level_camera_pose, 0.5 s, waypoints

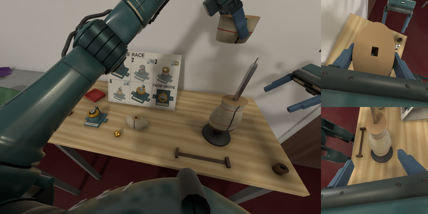R 398 244 310, -77 64 -1, -1 1 100, 97. L 218 67 402, 65 76 0, -2 2 -100, 77. Base. Head 11 43. Camera 485, 0 68 73, 100 0 0
R599561327423564499499501600097 L555517351565576500498502400077 B500500500 E500500

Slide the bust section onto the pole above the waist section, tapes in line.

L566516333566575500499502400067
